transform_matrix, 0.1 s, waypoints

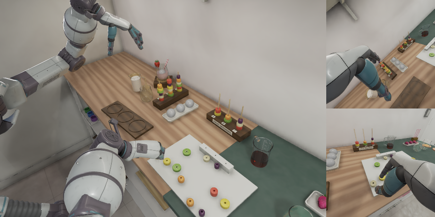R 667 -95 72, 19 42 -89, 91 -41 0, 19, tips 22 30 153, 23 86 155, 9 54 93. L 689 274 398, 0 0 -100, -100 0 0, 119, tips 22 14 152, 30 -130 154, 6 -130 154. Base. Camera 584 -700 756, 19 78 -60, 94 -32 -11
right matrix: 0.358 0.914 0.193 0.667 0.810 -0.406 0.423 -0.095 0.465 0.005 -0.885 0.072; gripper: 0.019; thumb: 0.022 0.030 0.153; index: 0.023 0.086 0.155; middle: 0.009 0.054 0.093
left matrix: 0.000 -1.000 0.000 0.689 -1.000 0.000 0.000 0.274 0.000 0.000 -1.000 0.398; gripper: 0.119; thumb: 0.022 0.014 0.152; index: 0.030 -0.130 0.154; middle: 0.006 -0.130 0.154
base: 0.000 0.000 0.000

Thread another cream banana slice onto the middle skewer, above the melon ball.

right matrix: 0.369 0.909 0.194 0.675 0.804 -0.417 0.424 -0.085 0.466 0.000 -0.885 0.065; gripper: 0.020; index: 0.022 0.085 0.155; middle: 0.009 0.055 0.092
